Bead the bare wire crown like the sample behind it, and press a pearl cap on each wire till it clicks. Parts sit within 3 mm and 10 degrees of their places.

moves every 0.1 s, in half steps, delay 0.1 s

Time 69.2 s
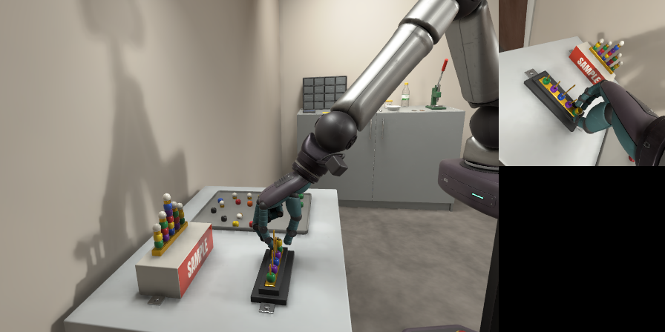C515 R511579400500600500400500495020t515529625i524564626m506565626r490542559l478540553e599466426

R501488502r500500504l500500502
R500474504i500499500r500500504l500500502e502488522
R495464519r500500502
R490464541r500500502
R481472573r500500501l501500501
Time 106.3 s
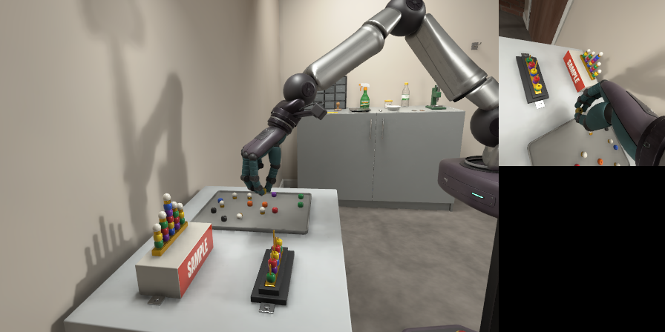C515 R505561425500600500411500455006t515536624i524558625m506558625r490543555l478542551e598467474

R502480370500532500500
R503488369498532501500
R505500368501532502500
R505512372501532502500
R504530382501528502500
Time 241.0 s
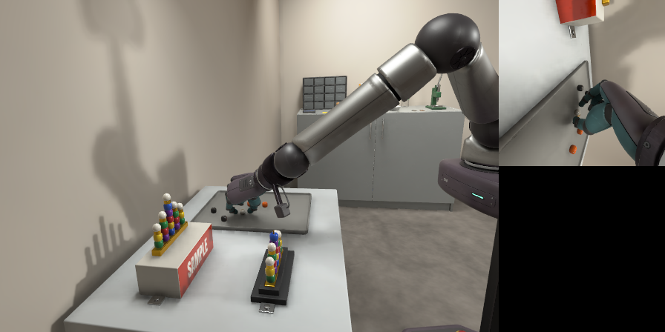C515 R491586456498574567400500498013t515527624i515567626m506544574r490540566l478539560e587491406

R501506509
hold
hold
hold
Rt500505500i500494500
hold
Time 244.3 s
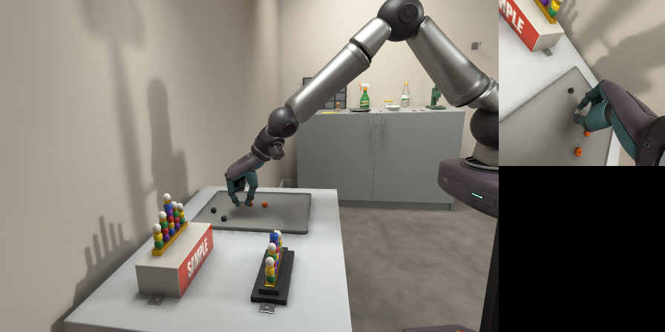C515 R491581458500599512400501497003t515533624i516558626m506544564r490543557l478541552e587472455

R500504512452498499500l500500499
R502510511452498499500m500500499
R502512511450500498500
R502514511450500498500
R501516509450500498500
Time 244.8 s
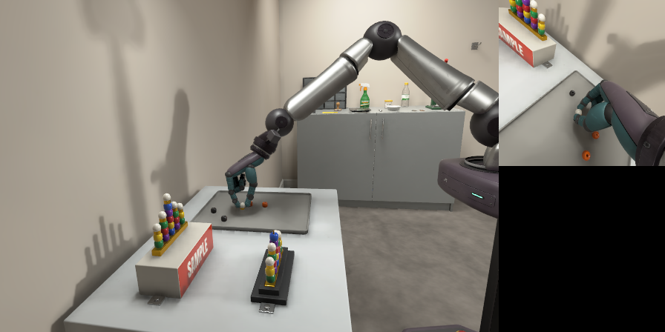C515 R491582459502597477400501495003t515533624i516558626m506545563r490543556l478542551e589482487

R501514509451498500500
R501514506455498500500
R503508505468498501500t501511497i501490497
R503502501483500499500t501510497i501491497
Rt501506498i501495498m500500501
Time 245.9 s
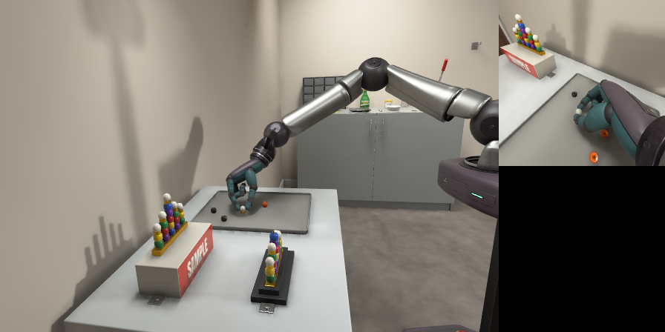C515 R491584459503585447400500495003t515533624i516559626m507544566r490542558l479541553e594503511

hold
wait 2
R502502499
R502506499
R502508499
hold
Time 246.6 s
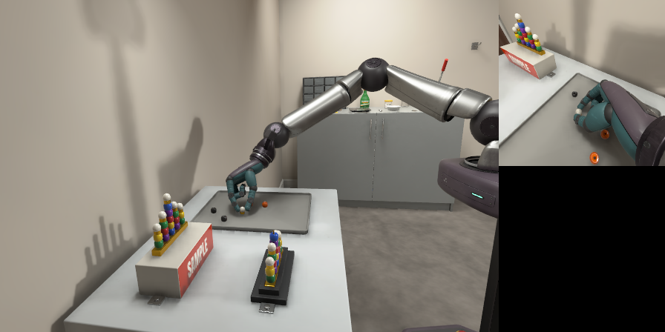C515 R491585459503585447400500495003t515533624i516559626m507544566r490542558l479540553e593504511

R502502499
hold
R502500499
hold
hold
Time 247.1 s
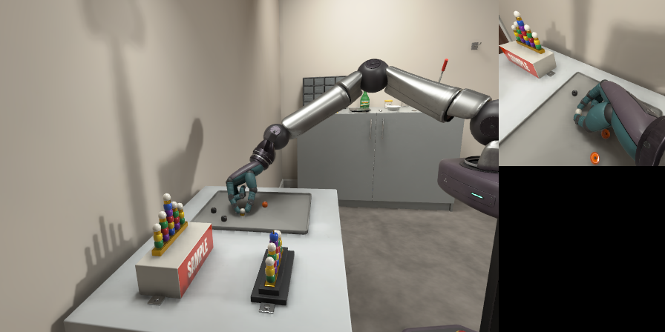C515 R491586459503585447400500495003t515533624i516559626m507544566r490542558l479540553e593504511

Rt501503499i500497499r500500501
Rt499500500i500499500r500500499
Rt500498500i500502500r500500499
Rt500496500i500504500r500500499
Rt500493500i499509500m500500502r500500502l500500502
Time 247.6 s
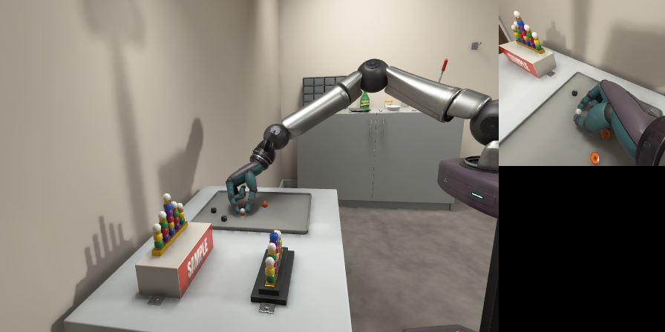C515 R491586459503585447400500495006t515531624i516560626m507544566r490542558l479540553e593504511

Rm500498504l500500503
Rt500497500i499504500m500499504r500497504
Rm500499504r500498504l500500503
hold
Rm500500502r500500502
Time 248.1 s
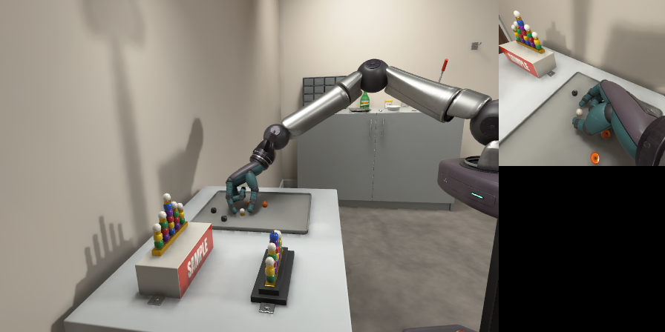C515 R491586459503585447400500495014t515526624i515568626m507543570r490540562l478540556e593504511

Rm500500502r500500502l500500501
R502494499r500500502l500500501
R502488503m500501502
R503478508r500500501
R502472515l501499501
R501464521
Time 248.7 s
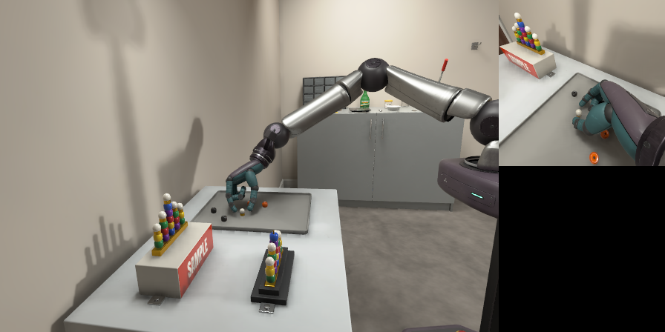C515 R491585460503585447400500495015t515526624i515568626m507543574r490540565l478540558e594504511

R500468519
hold
R502492503
hold
hold
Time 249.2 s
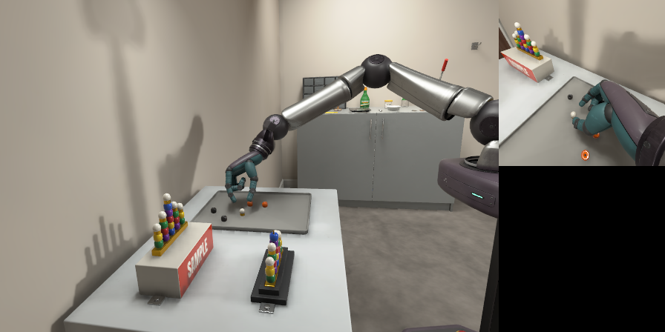C515 R490579463503585447400500495015t515526624i515568626m507543574r490540566l479539559e595501511

R502482496517502501500t500501500i500496499
R502468492532506502500t500506499i501492498m500500499r500501499l500500499
R499458484543508501500t500501500i500497499m499500500r500501500l500500501
R500466481545508500500t500504499i500496499m499500499r500500499l500500499
R499488484547508499500t500501501i500502501m500500501r500500501l500500501
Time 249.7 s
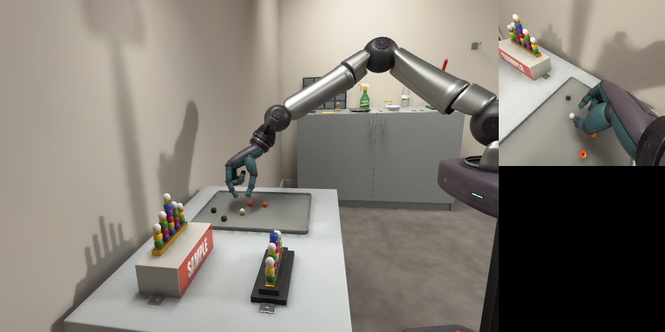C515 R490575462501593462400500498009t515529624i515562624m506543573r490540565l479539559e595490503

R500512486547508499500t500502500i500499500
R500524488548510501500t501506499i501495499m500500498r500500498l500500499
R501520490545508500500t500501500i500499500m500501500r499500500l501500500
R501508494532506502500t499498501i499503501m500500501r500500501
Rl500500501
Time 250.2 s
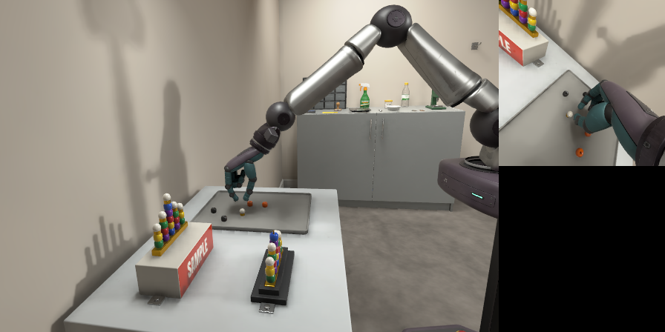C515 R490578460500600495400500504004t516533624i516560624m506544573r490540565l479539559e589475474

hold
hold
hold
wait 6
Rt500496500i500505501m499500503
Rt500485502i500512502m499501517
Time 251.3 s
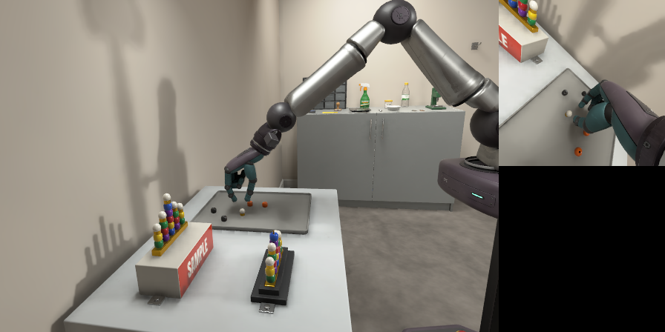C515 R490578460500600500400500505009t515530625i515564625m507543575r490540566l478539560e588473467

Rt500474502i502526502m498519540
Rt500465499i506530500m498550546
Rt501473497m500559531
Rt501484496i506517496m502543510
Rt500493498i504509497m502520500
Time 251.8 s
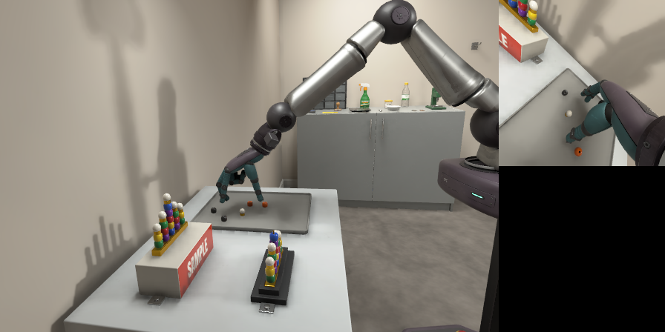C515 R490578460500600500400500505089t515492624i521598627m505594626r490540566l478539560e588473467

hold
hold
R502482499500496500500t500510502i500497500m500494500
R503468498500490500500t500512502i500491500m500489500e515496531
R505464492500476500500t500514501m500489500
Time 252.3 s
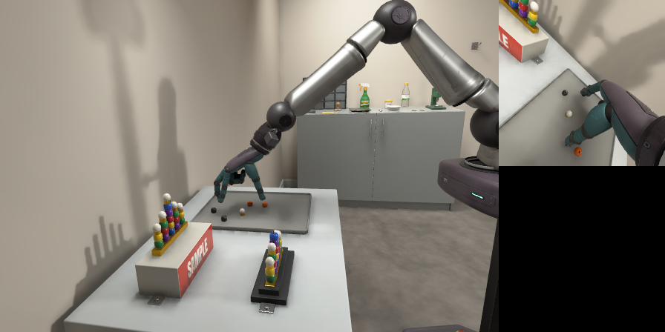C515 R490576460500600500400500503087t515496625i523597627m506600626r490540566l478539560e589472468

R506474491500466500500t500510500m500489500
R505498490500464500500t500509500i500494499m500489500
R505518492500470500500t500510500i500491500m500488500
R504530495500480500500t500510500i500490500m500488500
R503526498t500509500i500490500m500488500
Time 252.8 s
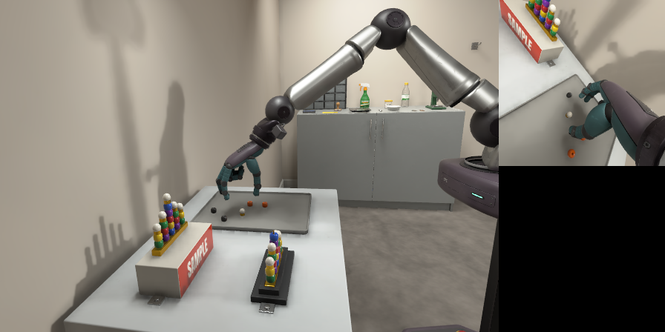C515 R491575458500600500402500482059t515510625i523585626m506584626r490540566l478539560e591475480

Rt500509500i500489500m500488500
Rt500509500i500488500m500487500
Rt500510500i500487500m500494500
R502500499t500510500i500493500m500494500
Rt500505499i500494499
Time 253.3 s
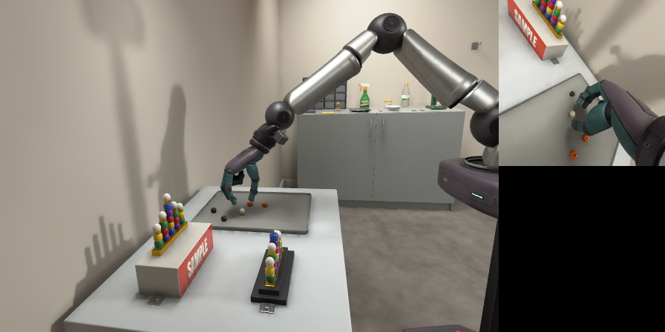C515 R491578458500600500402500479028t515524625i523568626m506567626r490540566l478539560e590478482

Rt500501499i500498499m500498499
R503504501t500505499i500496499m500497499r500500499l500500499
R501518502t500499500i500501500m500499500l501500500
R501532502t500504499i500499500m500497499l501500499
R500538500t501507498i500497499m500496498r500500497l500500498
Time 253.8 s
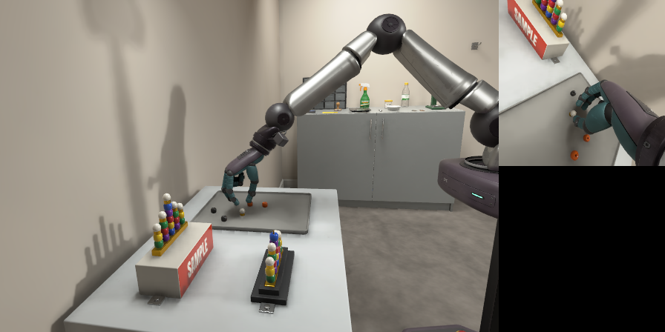C515 R491580458500600500402500479019t515529624i523564625m506563625r490540566l479539559e589478482

R502534499t501510497i500495499m500495498l500500497
R502524499m500497499r500500497
R502514499t499495502i500503501m500504502r500500502l500500502
Rt499492503r500500502l500499502
Rt499491503i500504501m501506502l500500502
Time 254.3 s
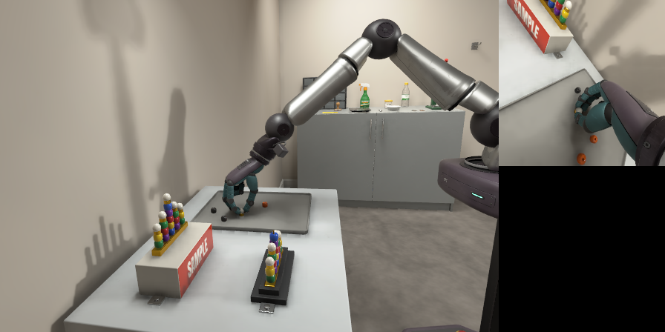C515 R491586458500600500402500479015t515532624i523563625m506562625r490540565l479539558e586481482

Rt500497501m500502501r500500502l500500501
R503498501
Rm500499500
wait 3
R501496502
hold
hold
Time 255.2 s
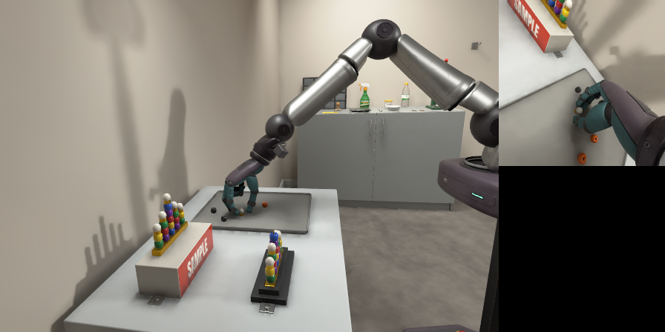C515 R491586458500600500402500479019t515529625i523564625m506564626r490540566l478539559e586481482

hold
Rt500503500i500498500m500497500
Rt500506500i500495500m500494500
hold
Rt500505500i500495500m500494500
Rt500501500i500495500m500494500
R503500501t500503499i500499500m500498499
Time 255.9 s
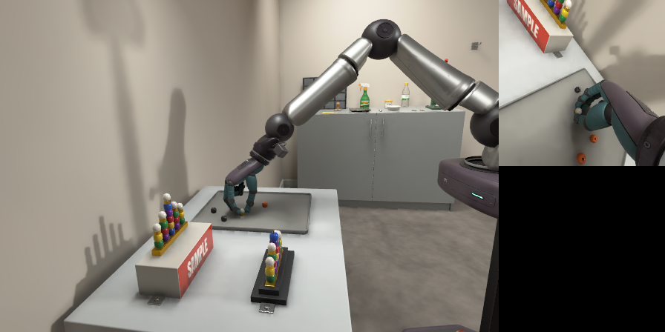C515 R491586458500600500402500479010t515534625i524560626m506558626r490540566l478539559e587481482

Rt500508498i500498499m500498498r500500498l501500499
Rt501512496i499498498m500497497r500500497l501500497
R502498499t501510497
R504488491t501510497i499495499m499495498r500500497l501500497
R509472476t501509498m499494498r500500497l501500498
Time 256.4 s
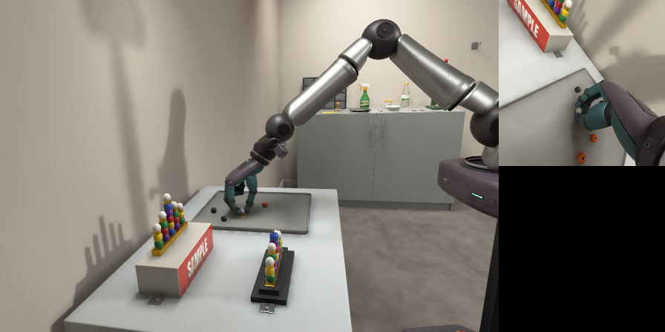C515 R491586459500600500402500479007t515536624i524559625m507558625r490540564l479539557e587481482

R513456449500502500500l500500498
R519448425500504500500i499495498r500500497l500500498
R523444401500506500500
R529446391500508500500m500496498r500500497l500501498
R530448385500508500500
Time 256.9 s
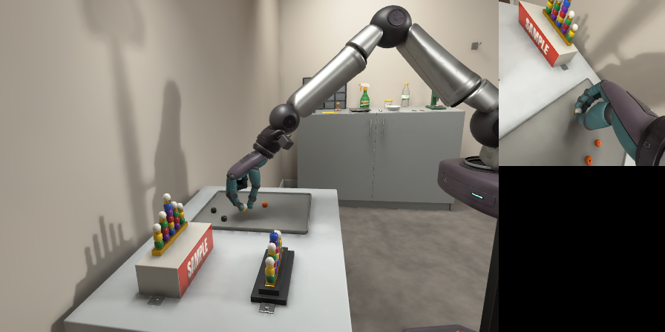C515 R494578447500600500402500481007t515536625i524559625m506556625r491540560l479539554e589474472

R529450383500508500500
R530452381500508500500t501510497r499501499l500501499
R530454381500508500500
R530460381500508500500e529480414
R531462382500508500500r500501499l500501499e527486422
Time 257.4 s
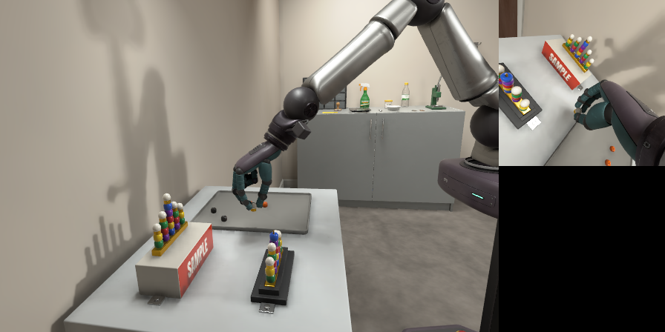C515 R500567421500600500401500487007t515536625i524559625m506557625r490540557l479541552e596464449

R530466385500506500500
R529472388500506500500
R525480400500506500500r500502499
R521488416500506500500
R515500441
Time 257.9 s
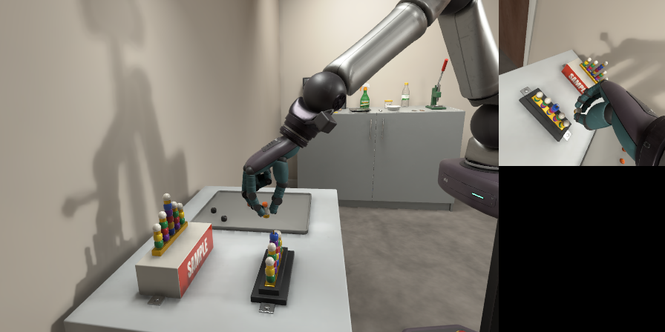C515 R506561396500600500400500493007t515536625i524559625m506557625r490542556l478542551e601462433

R510508463
R507510481
hold
R503500501
hold
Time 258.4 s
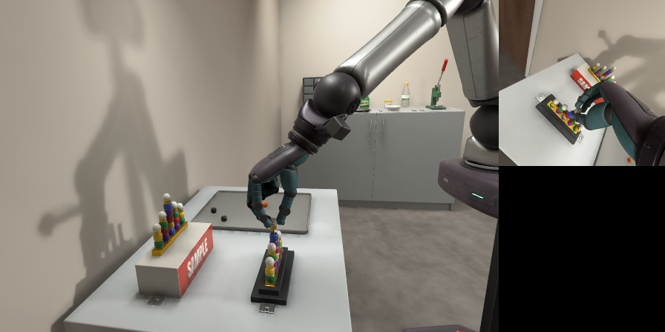C515 R508562387500600500400500494007t515536625i524559625m506557625r490543556l478542551e602464428

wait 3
R502502503
R502506503
R502510503
R501512502
R501510502501502502500
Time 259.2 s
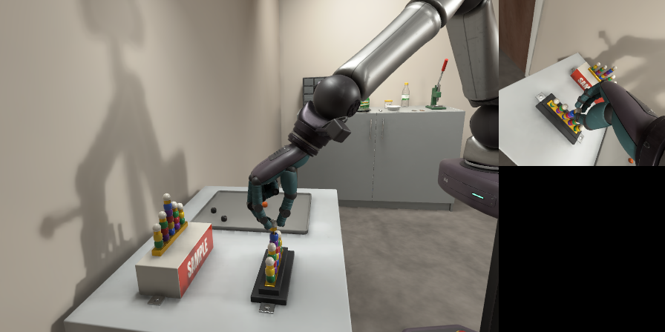C515 R508563388500600500400500494007t515536625i524559625m506557625r490543556l478542551e602464427

R501510502
R503506501
R501498502
hold
R501498502
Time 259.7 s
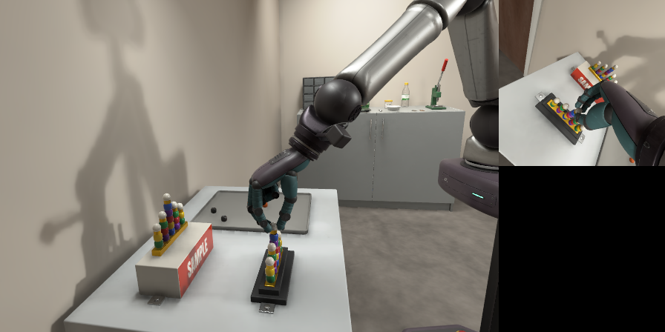C515 R508565388499600500400500495007t515536625i524559625m506557625r490543556l478542551e601464426

hold
hold
hold
Rm500497499
Rt500505499i500498500m500498500
Rt500499500i500501500m500501500
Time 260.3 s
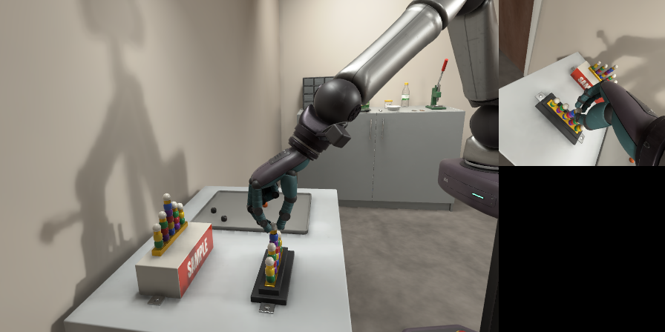C515 R508564388500600500400500495007t515536625i524559625m506557626r490543556l478542551e602464426

Rt500497500i500502500m500502500
Rt500496500i500504500m500504500
Rt500496500i500504500m500504500
Ri500502500m500504500
Rr500497503l500500503
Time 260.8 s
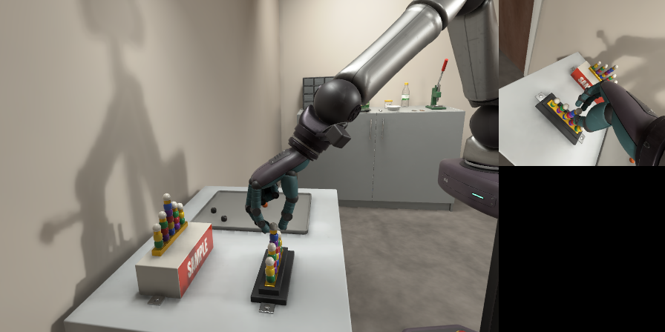C515 R508565388500600500400500495017t515531625i524563625m506562626r490543556l478542551e601464426

Rr500498506l501498505
R502496503r500499505l500499503
R502492503t500500499r500500503l501498505
R503486501r500500502
R503478501r500500502
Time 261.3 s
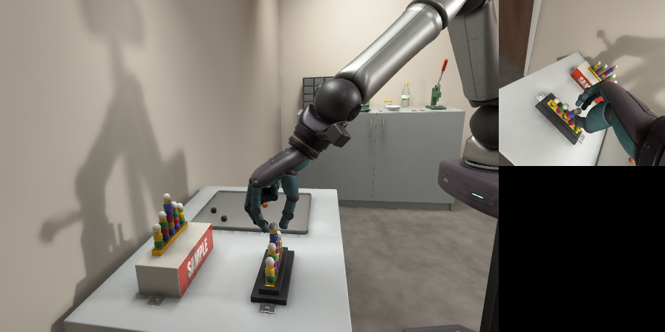C515 R508564388500600500400500495018t515530625i524563625m506563626r490541562l479540557e602464426

R503478501r500500502l500500502
R504484502r500500502
Rt500501500r500500502
Rr500500502
hold
R501498502i500499500m500498499
